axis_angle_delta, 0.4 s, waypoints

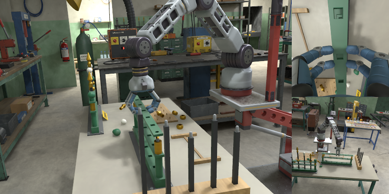R 852 319 179, -2 2 -100, 100 0 -2, 24, tips 18 -21 130, 18 19 130, -18 20 130, -18 -21 130. Base. Camera 1012 1269 505, -17 -95 -26, -98 19 -5

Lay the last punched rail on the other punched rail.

position: -0.1 0.1 -0.4; rotation: 0.68 -0.71 0.16 0.1; gripper: 0.9; thumb: 0.0 2.0 -1.4; index: 0.0 -3.1 -2.4; middle: 0.0 -3.1 -2.3; ring: 0.0 3.3 -2.5
base: 0.0 0.0 0.0
